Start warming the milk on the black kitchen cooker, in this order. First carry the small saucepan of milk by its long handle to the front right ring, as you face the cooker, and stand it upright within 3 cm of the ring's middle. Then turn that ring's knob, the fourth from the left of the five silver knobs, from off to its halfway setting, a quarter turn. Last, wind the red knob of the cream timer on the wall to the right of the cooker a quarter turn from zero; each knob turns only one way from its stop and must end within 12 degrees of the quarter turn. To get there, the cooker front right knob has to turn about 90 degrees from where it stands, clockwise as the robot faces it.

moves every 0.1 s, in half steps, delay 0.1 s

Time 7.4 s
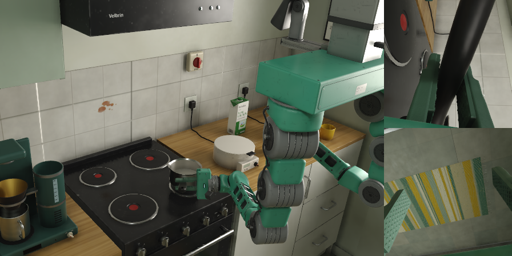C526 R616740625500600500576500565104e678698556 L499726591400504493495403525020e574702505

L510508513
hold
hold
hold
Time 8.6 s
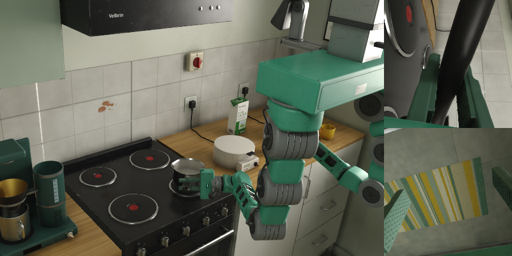C526 R616740624500600500576500565104e678698556 L500728593400504493494403524020e574702507

hold
hold
hold
hold
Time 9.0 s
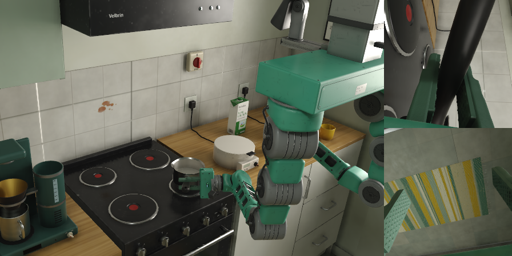C526 R616740624500600500576500565104e678698556 L500727594400505493494403523020e574702507

L500506500
L500516500
L500524500
L500522503
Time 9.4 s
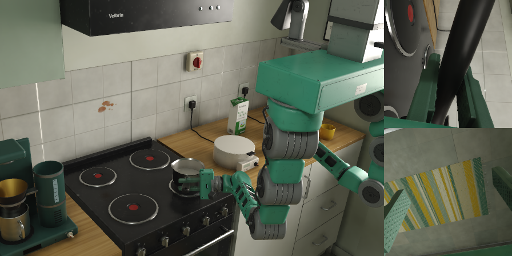C526 R616740624500600500576500565104e678698556 L500729593400505493494403523020e574702507

L500518503
L498516501500500500528
hold
L500504500503500500500
